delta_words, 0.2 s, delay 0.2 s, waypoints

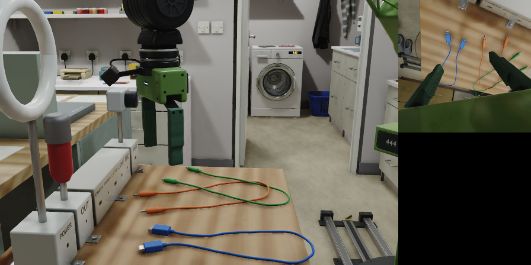R -65 210 678, 0 100 0, -45 0 89, 104. Camera 369, 0 26 97, 100 1 0

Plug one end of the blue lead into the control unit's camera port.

R down 20
